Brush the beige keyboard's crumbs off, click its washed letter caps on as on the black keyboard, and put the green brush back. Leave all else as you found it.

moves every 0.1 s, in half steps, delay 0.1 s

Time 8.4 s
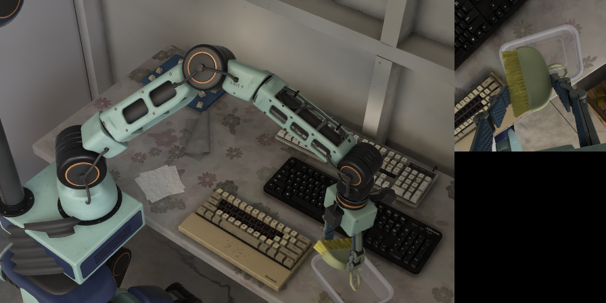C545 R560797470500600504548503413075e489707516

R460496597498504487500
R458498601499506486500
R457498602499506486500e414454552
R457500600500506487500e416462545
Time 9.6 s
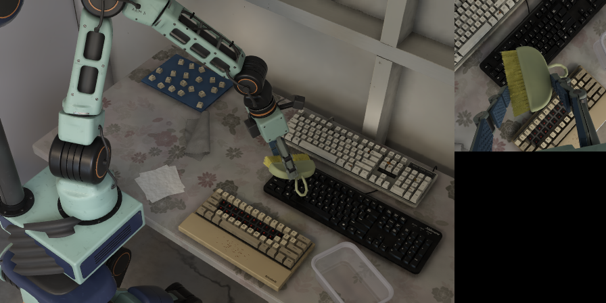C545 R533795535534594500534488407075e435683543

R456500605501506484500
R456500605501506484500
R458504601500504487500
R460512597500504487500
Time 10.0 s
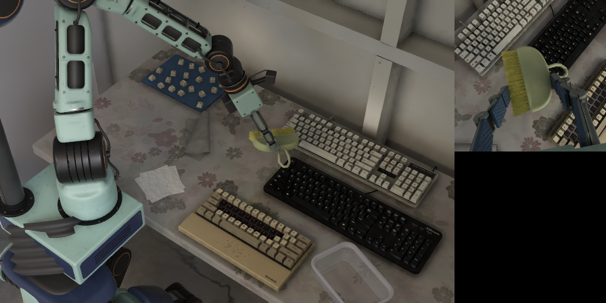C545 R523795559545589499528484405075e417687553

R461526594502504489500
R463540588503502490500e443560558
R467558580502502493500e455564556
R466568578502500493500e466564551
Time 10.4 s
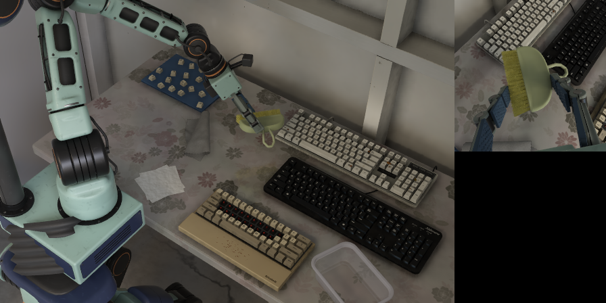C545 R515800579553585497524482404075e402699566

R470566567501500494500e471558542
R475556556502500496500e478552534
R483540540502500499500e484538522
R488524524502500499500e491522512
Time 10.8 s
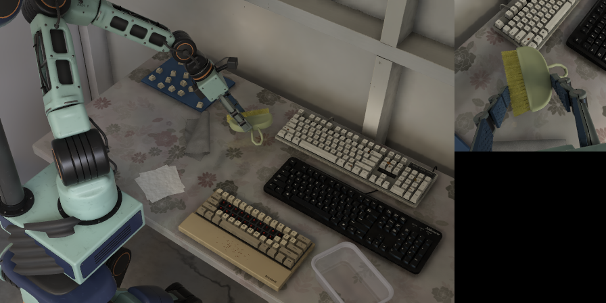C545 R509814594556582497522482404075e395713577

R494510512e496508505
R498502504
hold
hold
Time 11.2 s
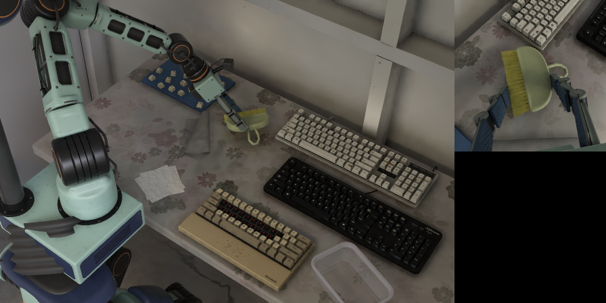C545 R507817598557582498522482404075e394716578

R500504500
R500510500500502500500
R500518500
R500522500
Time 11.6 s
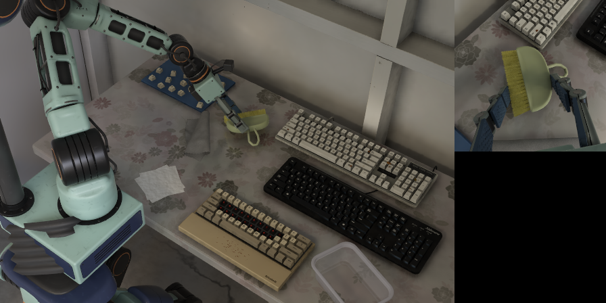C545 R507819598557582498521483404075e394717579

R501522502
R498520501501502502500
R500512500
R499510498
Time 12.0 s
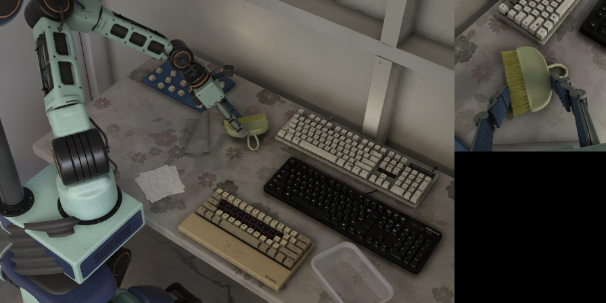C545 R507823598557582497520483404075e395719581

hold
R499510498501500502519
hold
hold
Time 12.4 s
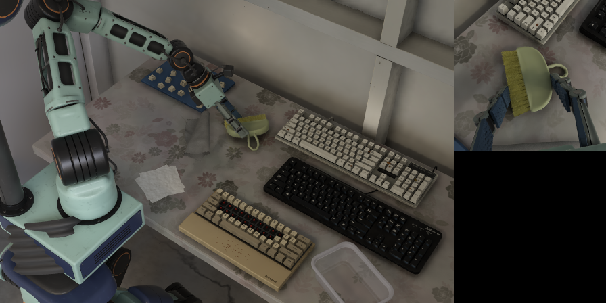C545 R507823598557582497520482404077e395719581

R500500500
hold
hold
R496494501
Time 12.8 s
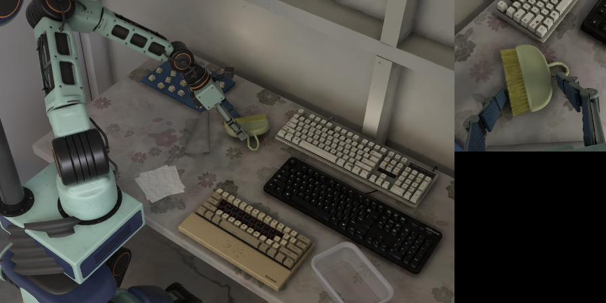C545 R507824598556583497520483404095e396719581

R491486502
R486476501500496500500
R482468499500492503540
R484464499497480510540
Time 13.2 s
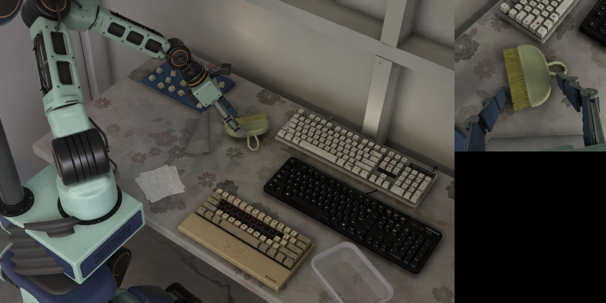C545 R505820598556583499523483404095e394717579

R493470498494466515540
R504478495494452519538
R512484493495438524500
R518488494498434521500e640420413
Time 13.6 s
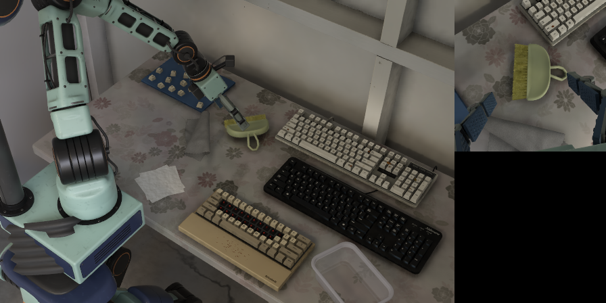C545 R504815597545589510551484416131e406699568

R518490497502434519500e618452427
R515494496504436515500
R518496497507436512500
R520500493510436510500
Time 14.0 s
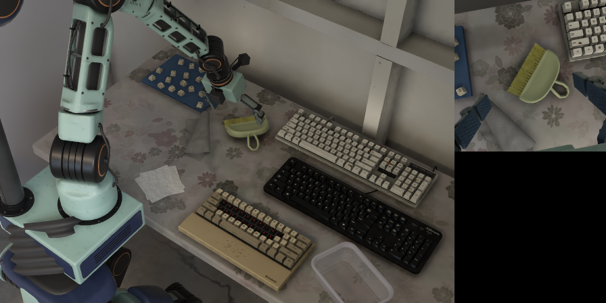C545 R508813596523593528587493451138e432687551

R520504493516432508500e591510464
R523510490519430506500e589522476
R524516489521438504500e586532485
R522520489518450501500
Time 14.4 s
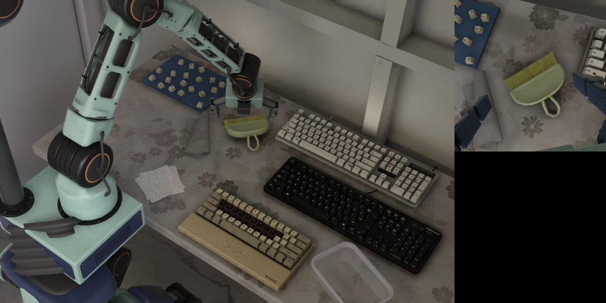C545 R512815595500590544600501500138e452688543

R515516494514466499500
R509512496510480500500
hold
hold
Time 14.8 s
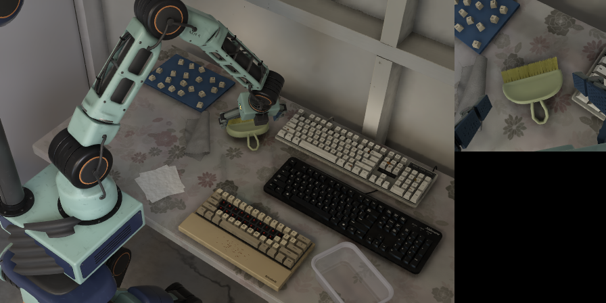C545 R515818593488585551597500523138e464694542

hold
hold
R501506502
R502510506499498498500
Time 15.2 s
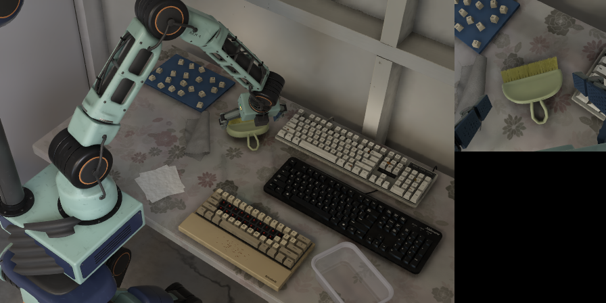C545 R515818593488585551597500522138e465695541

R502516509497498500500
R498522511
R500526513
R499528516
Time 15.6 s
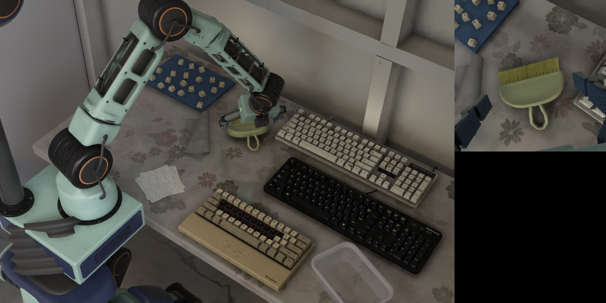C545 R515822595488586550597500523138e466697543

R498524514
R496520511
R498512507
R499508506
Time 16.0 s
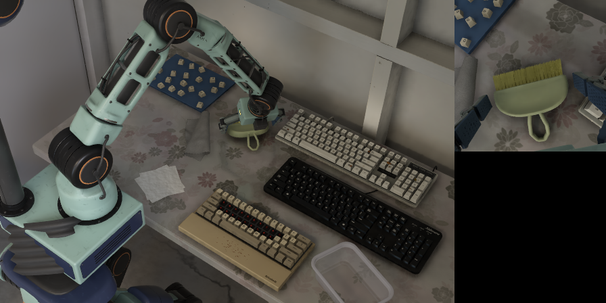C545 R514827598488586550597500523138e469700546

hold
R500502500
R499500498499500498470
hold
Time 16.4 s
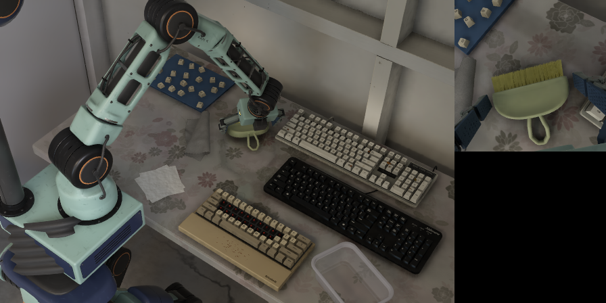C545 R515828599488586550597500523138e469700546

R500500500
hold
hold
hold
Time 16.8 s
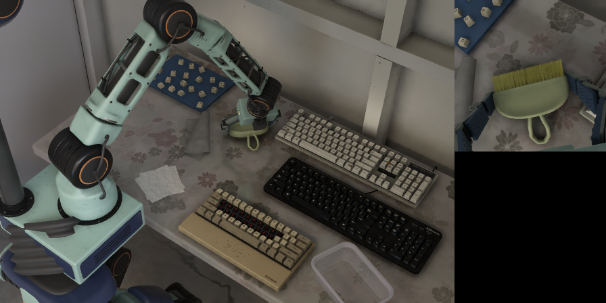C545 R514828599488586549597500523121e469700546

hold
hold
R500492500
R502482499
R500464497
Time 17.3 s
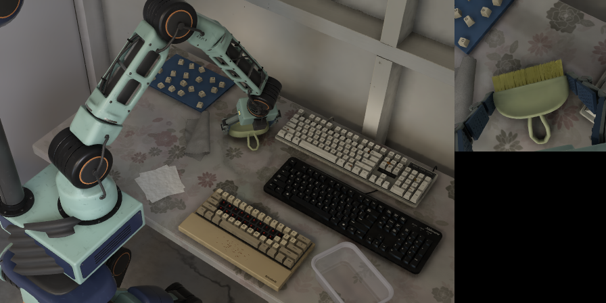C545 R514827598489586549597500523121e468700546

R498446491498500501500
R494434475494504505500
R492430456489508506500
R488436431484512509500e450460477
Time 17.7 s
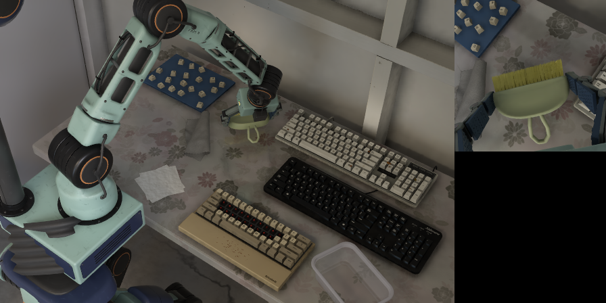C545 R514816596488587548598501522121e463694543

R483450410480516510500
R482466396476518511500
R479480386474520512500
R478492384471522512500
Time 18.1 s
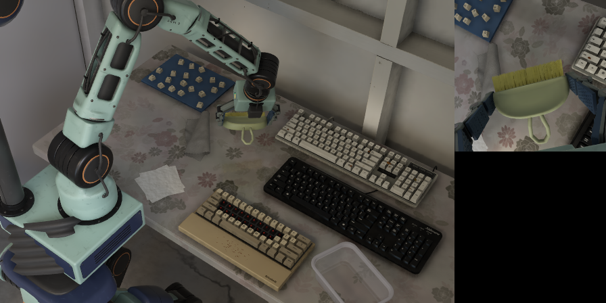C545 R511805577488592537599509509121e452685536

R478498381470522510500
R479502378472524509500
R479502378470524507500
R479502378470524507500e482492493
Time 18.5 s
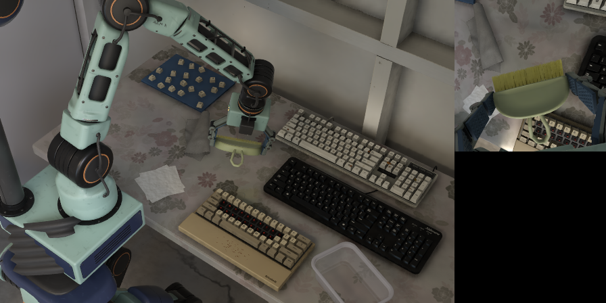C545 R506804552486597521598517489121e447681531

R477502380469524506500
R477502380469524506500
R479500378470524503500
R480502377468524501500
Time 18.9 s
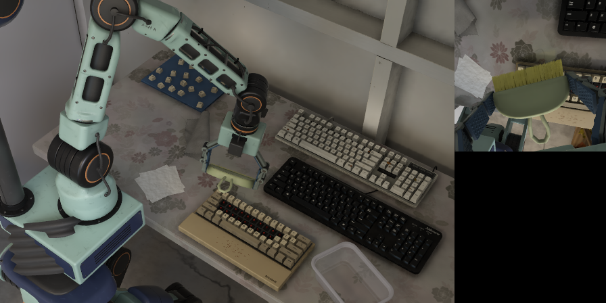C545 R501804526484599503593516468121e444679528

R479502378470524500500
R479504378473522500500e505502506
R478506381474518499500
R482508393477514500500
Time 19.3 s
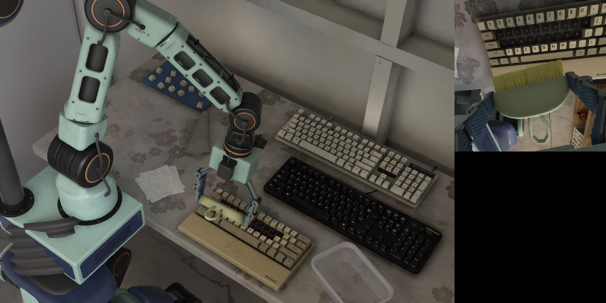C545 R496804499483598487585508449121e443679526

R484510409482512499500
R489508436489508498500
R493506460493504500500
R496504481496502501500
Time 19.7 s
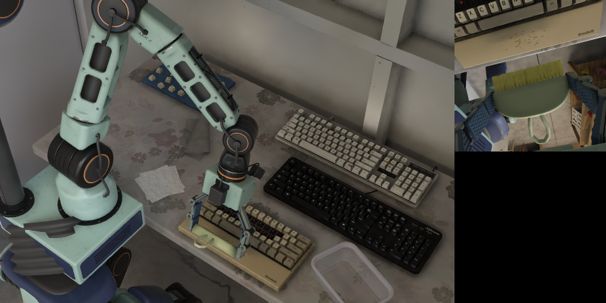C545 R492806480482595477580501440121e447680526

hold
hold
hold
R506504508494500505500
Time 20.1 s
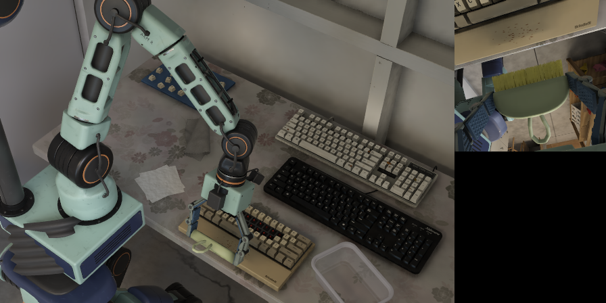C545 R492806478481595475580500440121e448681527

R513510518487500510500
R526518535476500518500
R533522548466500525500
R536528555462500529500e570608620
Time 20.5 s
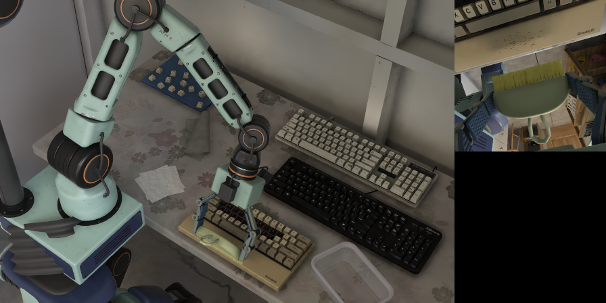C545 R496809483472588463580500440121e455687537

R535530554463500528500e564618605
R531530544473500520500
R522526533482500513500
R514522519493500508500
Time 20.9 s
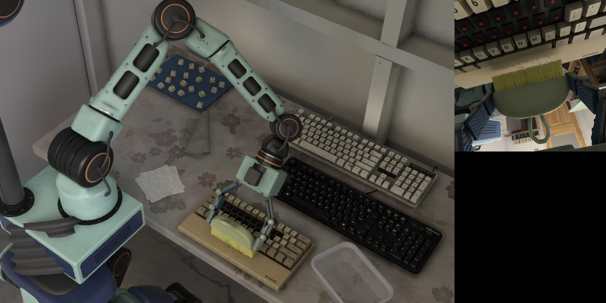C545 R503815494457570443580500440121e469711559

R506518508
R501512502
R500508500
hold
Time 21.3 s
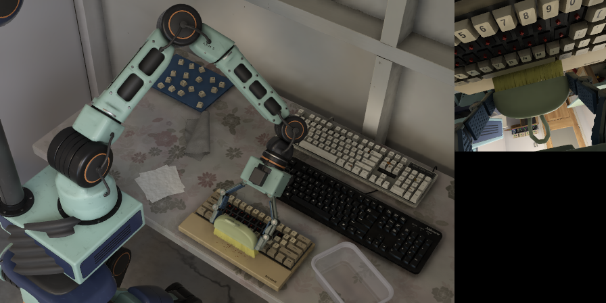C545 R505818496455567441580500439121e472717561

hold
R495506494
R489504486
R481504474
R478504471
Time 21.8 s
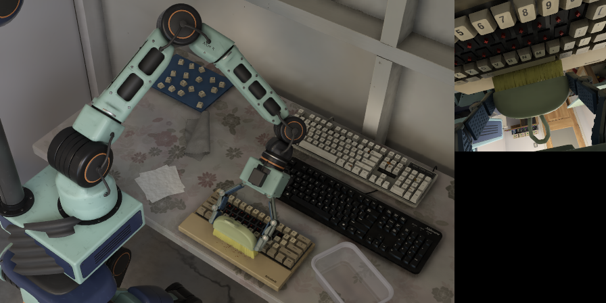C545 R504818494455568441580500439121e471716561

R478504471
R482504476
R490498487
R501492502
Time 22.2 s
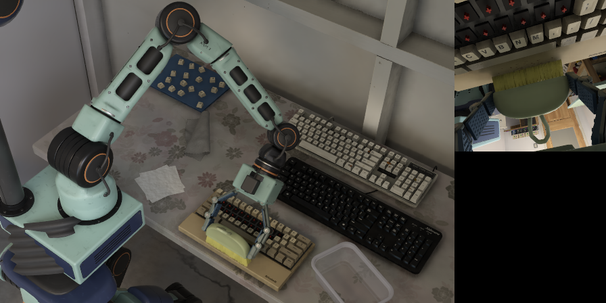C545 R500818489455568442580500439121e471714560

R517488522
R529492538e497512512
R524504535e502518513
R513512518
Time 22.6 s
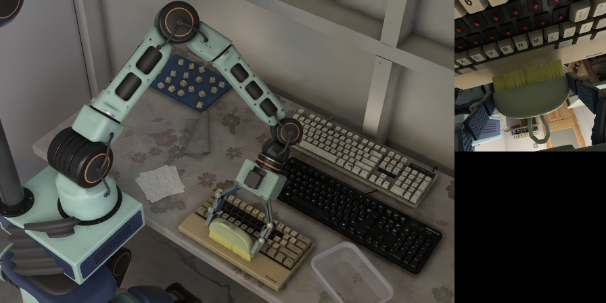C545 R503816493455568442580501439121e470714560

R506512505
hold
R495504494
R489504486
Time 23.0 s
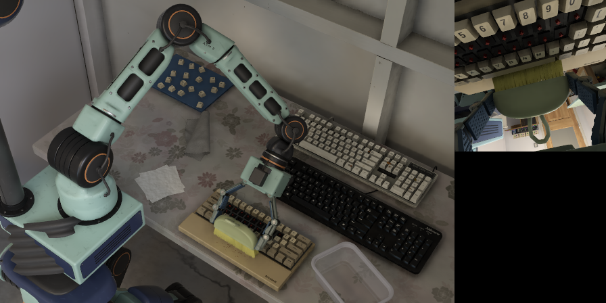C545 R505818496455568442580500439121e472717561

R480504477
R480504473
R478504471
R482504476
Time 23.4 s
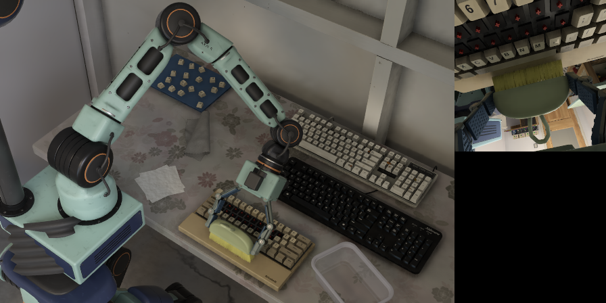C545 R501818492455568442580500439121e471715560

R490498487
R501492502
R517488522
R528492537
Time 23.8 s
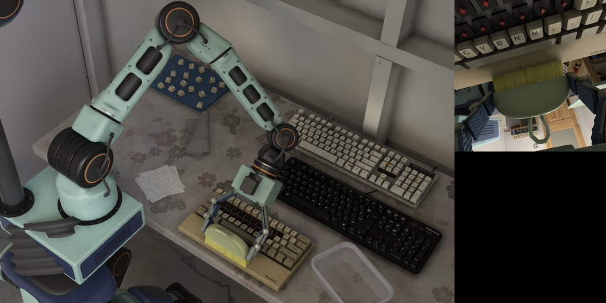C545 R500817489455568442580501439121e471713559

R522504533
R513512520
R506512508
R503508500e500508507
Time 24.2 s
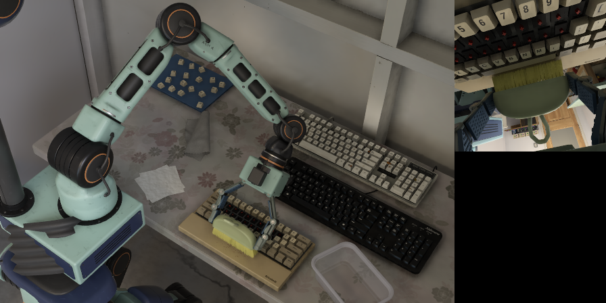C545 R504818495455568442580501439121e471715561

R495504494
R489504486
R482504476
R478504471
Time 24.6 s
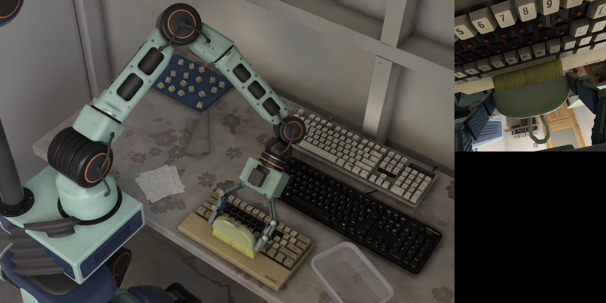C545 R504818494455568442580500440121e471716561

R478504471
R482504476
R490498487
R501492502
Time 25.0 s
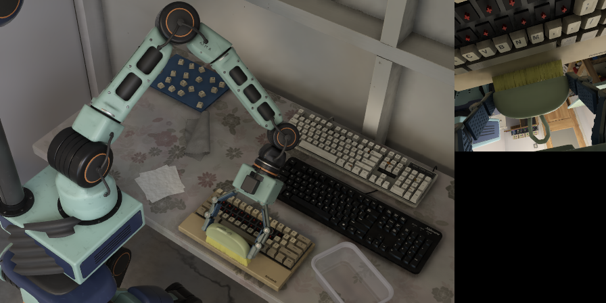C545 R500818490455568442580500439121e471714560

R517488522
R529492538
R522504533
R513512520
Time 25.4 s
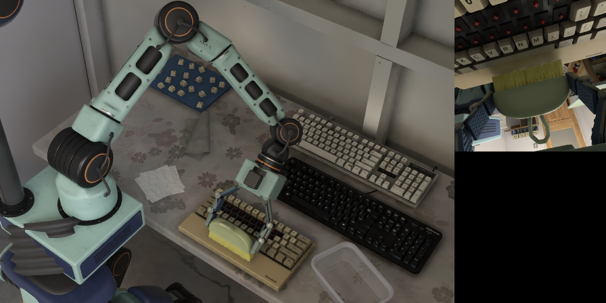C545 R503816493455568442580501440121e470714560

R506512508
R503508500
R494504492
R488504484
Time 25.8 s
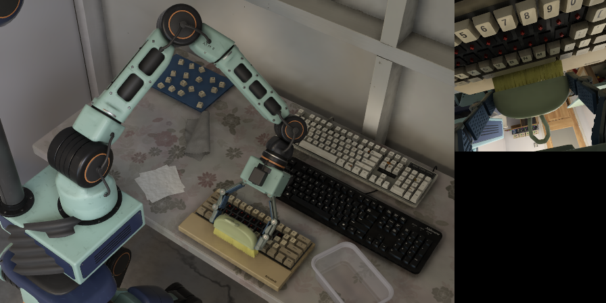C545 R505818496455567441580501439121e472716561

R482504476e496498501
R480504473
R478506474
R481504474
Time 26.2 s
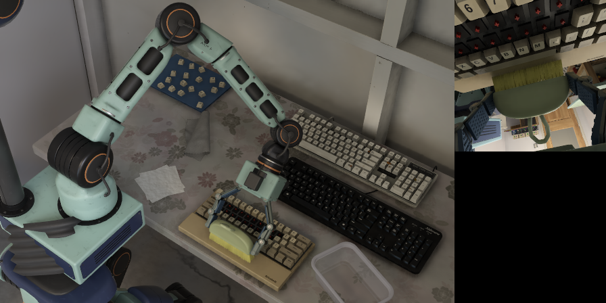C545 R501818491455568442580501439121e471715561

R486502481
R489500486502500499500
R488492484506500495500
R484482479514500489500
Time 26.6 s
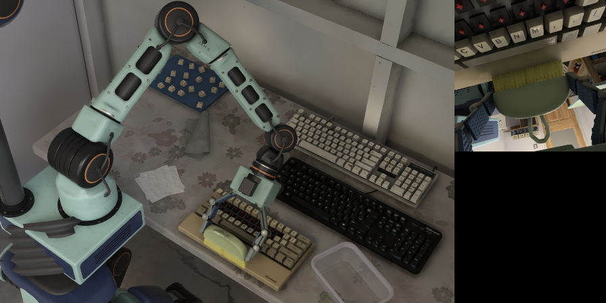C545 R498818488456568442580501440121e470713560

R482472476527500480500
R480466473535500474500
R480466473538500471500
R482470476537500472500
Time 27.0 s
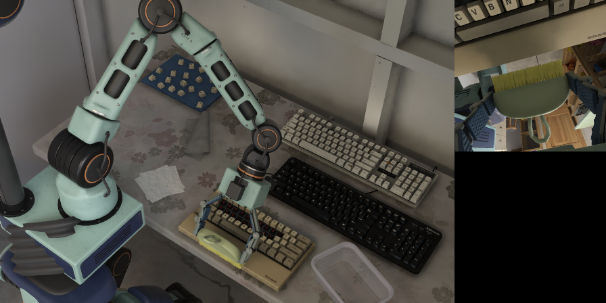C545 R494813482466583456580500440121e462696546

R486476481528500481500
R490484487517500490500
R498494494506500495500
hold
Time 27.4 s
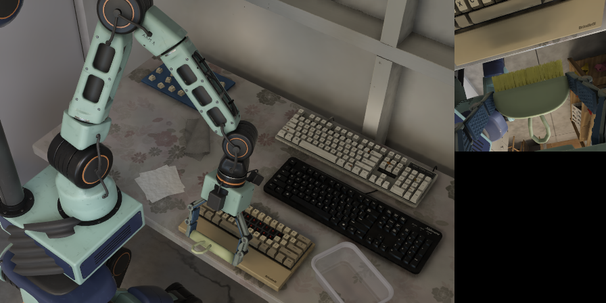C545 R491808478481595476580501440121e449681527

hold
R502498513503498500500
R504498529507494500500e493496500
R510496553513490500500
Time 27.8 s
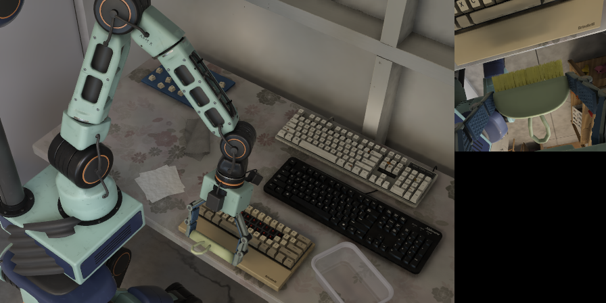C545 R491807479481596477580501441121e448680526

R515496576517486502500
R516496595521482502500
R518496607526480501500
R518496611528478501500
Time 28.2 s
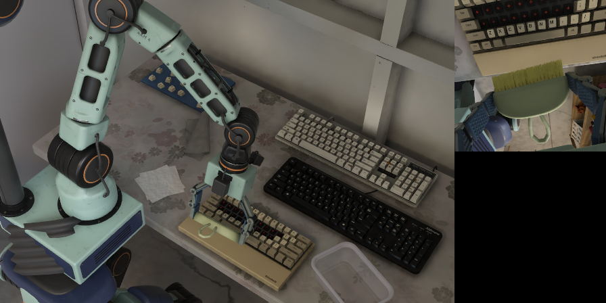C545 R494807495483598486586508450121e445679525

R520498613530478500500
R520500613529478498500
R521500612528478497500
R520500613526478495500e510508517
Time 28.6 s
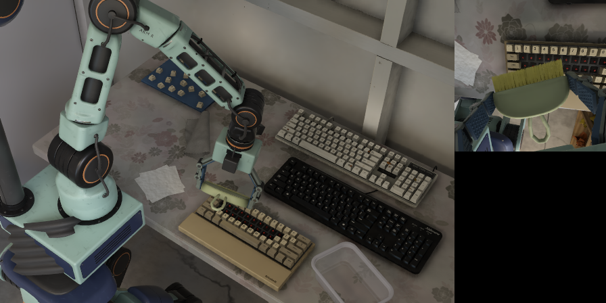C545 R499806519484599503593517468121e445679525

R520500613526478495500
R521500614528478494500
R521500612528478494500
R521500612528478491500
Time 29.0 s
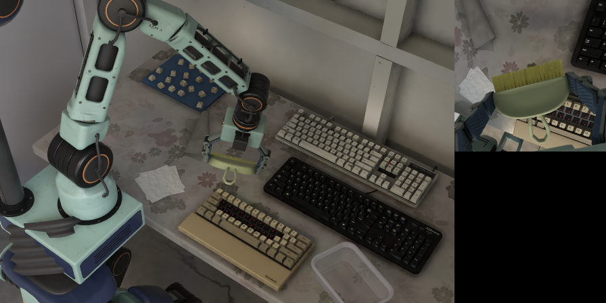C545 R503806544485597519598518488121e447681529

R521500612528480491500
R521500612527480490500
R521504612526480488500
R520514607523484490500e527526530
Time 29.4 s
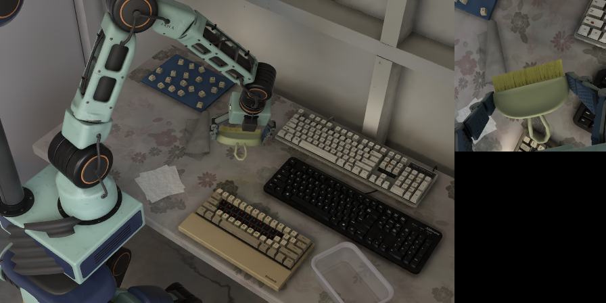C545 R508806569486593535599512508121e452684533

R520526603521486492500e533532538
R517540590517488492500
R517550572512492493500
R512556553509496496500
